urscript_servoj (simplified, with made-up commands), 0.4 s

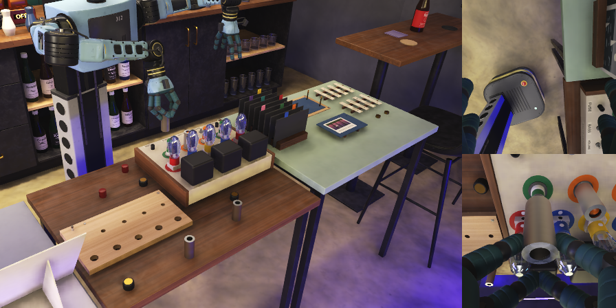R joints 103 31 -106 116 73 -81 12, 467 -82 224, 39 -9 -92, 25 97 1, 22, tips 18 -18 130, 19 20 131, -19 5 126, -19 -5 126. L joints 101 90 -85 117 -83 104 6, 372 400 305, 0 0 -100, 93 -37 0, 112, tips 19 66 131, 19 -66 131, -19 -66 131, -19 66 131. Torso joints 733. Base. Camera 1388 -1096 952, -45 71 -54, 82 57 7
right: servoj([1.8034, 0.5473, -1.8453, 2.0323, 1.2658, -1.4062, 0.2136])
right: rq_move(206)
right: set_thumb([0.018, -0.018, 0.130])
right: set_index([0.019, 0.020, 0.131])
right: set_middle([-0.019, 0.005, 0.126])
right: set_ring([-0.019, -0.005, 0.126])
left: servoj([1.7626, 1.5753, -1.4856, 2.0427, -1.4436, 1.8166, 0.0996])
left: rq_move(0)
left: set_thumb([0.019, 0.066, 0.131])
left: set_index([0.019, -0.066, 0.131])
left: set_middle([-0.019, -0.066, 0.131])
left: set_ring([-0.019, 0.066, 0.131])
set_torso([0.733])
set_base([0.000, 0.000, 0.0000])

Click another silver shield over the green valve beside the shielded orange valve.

right: servoj([1.7203, 0.5444, -1.8937, 1.9331, 1.1803, -1.3134, 0.1666])
right: rq_move(240)
right: set_thumb([0.018, 0.009, 0.117])
right: set_index([0.019, -0.022, 0.105])
right: set_middle([-0.019, -0.019, 0.109])
right: set_ring([-0.019, 0.019, 0.109])
left: servoj([1.7629, 1.5765, -1.4853, 2.0435, -1.4432, 1.8170, 0.0990])
set_base([0.000, 0.000, -0.0002])
